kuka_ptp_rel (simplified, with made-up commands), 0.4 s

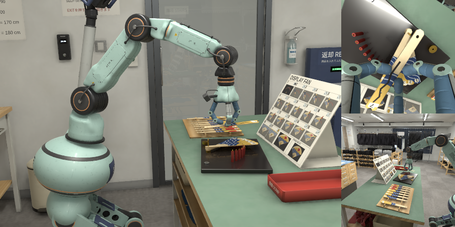R joints 30 25 79 6 66 -117, 471 -271 116, 0 0 -100, 9 100 0, 22, tips 0 -21 133, 15 9 132, -15 10 132. Torso joints 163. Base. Camera 110 -1499 452, 12 97 -22, 99 -13 -3

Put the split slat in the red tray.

PTP_REL {A1 0.07, A2 0.08, A3 -0.09, A4 0.05, A5 0.04, A6 -0.09}
GRIP(18.4)
SET_base({forward 0.1, left -5.6, turn_left 0.00})
